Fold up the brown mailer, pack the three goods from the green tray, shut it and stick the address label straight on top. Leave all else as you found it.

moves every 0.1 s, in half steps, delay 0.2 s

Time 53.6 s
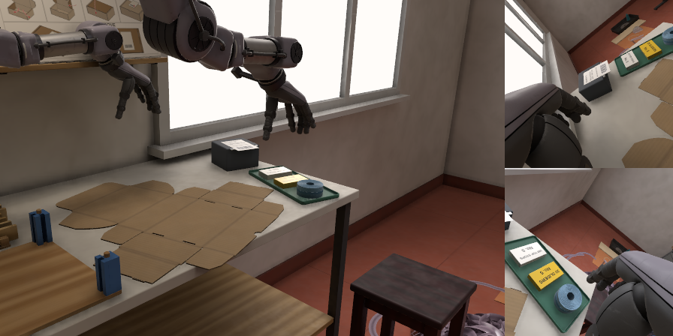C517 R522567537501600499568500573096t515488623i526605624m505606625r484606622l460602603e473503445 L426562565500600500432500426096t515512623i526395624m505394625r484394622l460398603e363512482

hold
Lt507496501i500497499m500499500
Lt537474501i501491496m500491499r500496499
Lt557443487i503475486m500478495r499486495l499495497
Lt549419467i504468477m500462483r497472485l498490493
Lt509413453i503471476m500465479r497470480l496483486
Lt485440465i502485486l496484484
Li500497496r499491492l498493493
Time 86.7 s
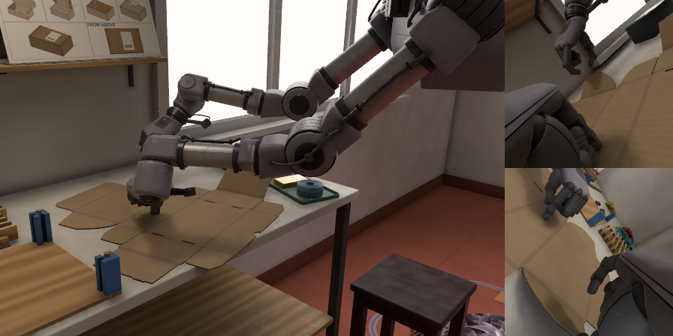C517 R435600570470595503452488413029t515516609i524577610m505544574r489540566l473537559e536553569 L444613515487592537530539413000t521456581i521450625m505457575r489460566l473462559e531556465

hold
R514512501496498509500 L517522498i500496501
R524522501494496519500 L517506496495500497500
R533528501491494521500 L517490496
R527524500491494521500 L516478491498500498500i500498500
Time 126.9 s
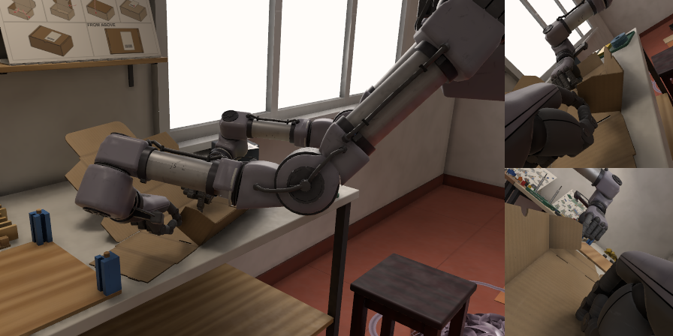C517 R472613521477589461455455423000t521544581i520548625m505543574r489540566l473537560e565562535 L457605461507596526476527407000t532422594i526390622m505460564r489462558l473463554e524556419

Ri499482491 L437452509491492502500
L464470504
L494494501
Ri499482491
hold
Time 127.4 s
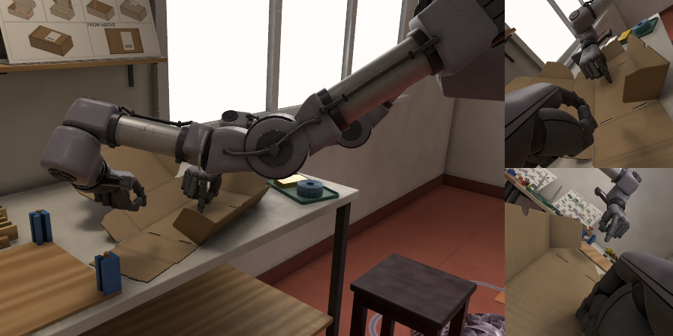C517 R472613521478590462455455422000t521544581i520547625m505543574r489540566l473537560e565562535 L442594461504598520482521404000t532422594i526390622m505460564r489462558l473463554e513544424

hold
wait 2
R518536504 B501501499
R520536504i498481490 B502503498
R521536505505498497500 B502505496
R521536505 B503507495
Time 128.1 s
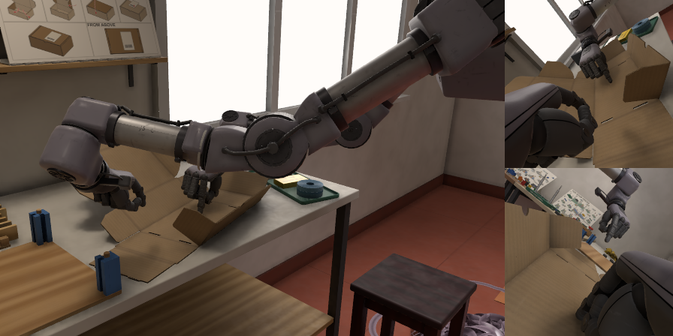C517 R472613521477590462455455423000t521544581i520548625m505543574r489540566l473537560e565562535 L442594462503598520482521404000t532422594i526390622m505460564r489462558l473463554e512545424

R523536507505498497500 B504508494
R525536508505498497500 B504509494
R527536510505496497500 B505510493
R529536508 B506512491
R529536508505496497500i498480489 B506513490
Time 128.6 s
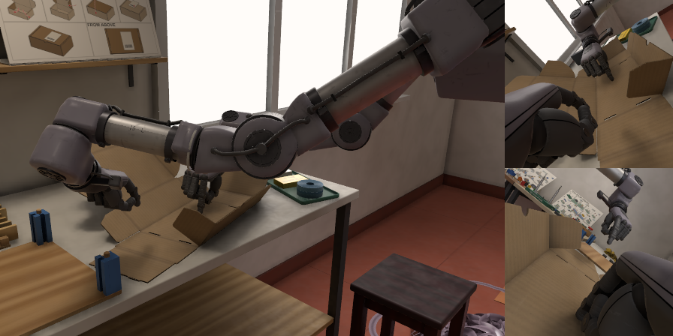C517 R472613521477589461455455423000t521544581i520548625m505543574r489540566l473537560e564563533 L438594461504598520480521404000t532422594i526390622m505460564r489462558l473463554e508545423

R528536510507496497500 B506513490
R530536511507496497500 B506514490
R530536511505496497500 B507514490
R529536508505496497500 B507514490
R530536511505496495500i498478488 B507515490
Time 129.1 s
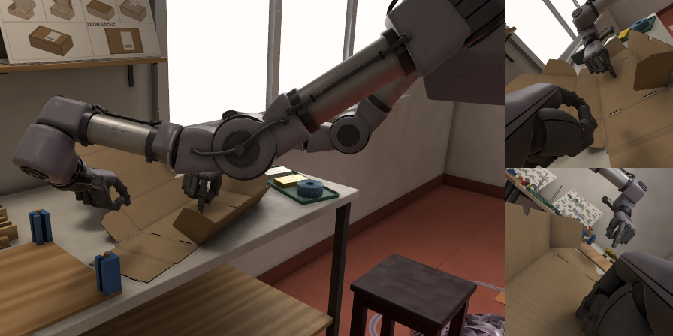C517 R472613521477589461455455423000t521544581i521549625m505543574r489540566l473537560e563564529 L432594462505598520476521405000t532422594i526390622m505460564r489462558l473463554e500545420

R530536511507496495500 B507515490
R528536510507496497500 B507514490
R528536510505496497500i498477488 B506513490
R528536512 B505512491
R527536510507498497500 B505512491
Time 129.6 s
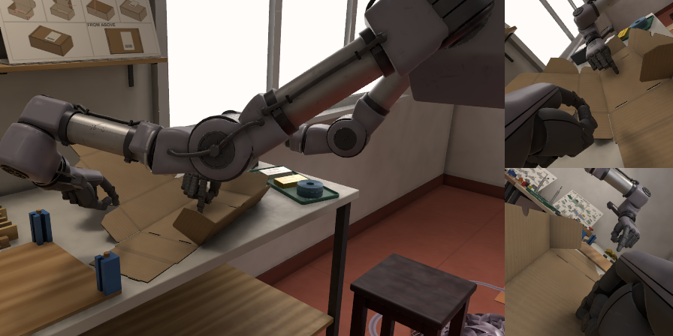C517 R472613521478589461455455423000t521544581i521549625m505543574r489540566l473537560e561565526 L426594462506598520473521406000t532422594i526390622m505460564r489462558l473463554e492545418

R525534508507496497500i498475487 B505511492
R525534508i498474487 B505509493
R525534509505498497500 B504508494
R523534509 B503506495
Ri498475486 B502505497
